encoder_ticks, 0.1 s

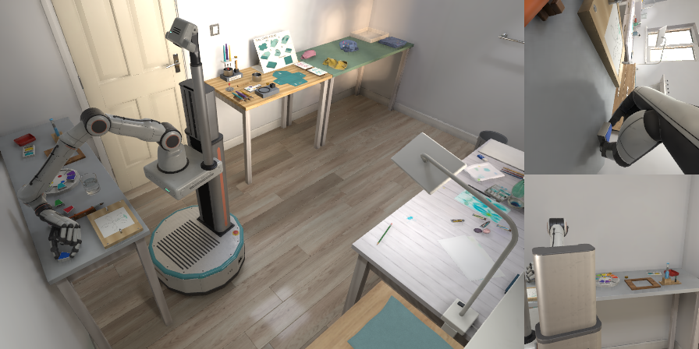R joints 10 50 80 -93 -94 16, 714 110 23, 52 56 -65, -72 69 2, 21, tips 20 35 176, 21 94 178, 9 62 98, -14 57 87, -30 57 79. Torso joints 508. Base. Camera 835 1329 1196, -58 -51 -64, -66 75 0
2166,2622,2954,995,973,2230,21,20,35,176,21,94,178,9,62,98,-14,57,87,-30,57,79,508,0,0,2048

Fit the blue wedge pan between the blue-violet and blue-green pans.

2167,2622,2954,995,973,2231,6,23,47,174,23,82,175,9,62,94,-14,58,83,-30,58,76,508,0,0,2048
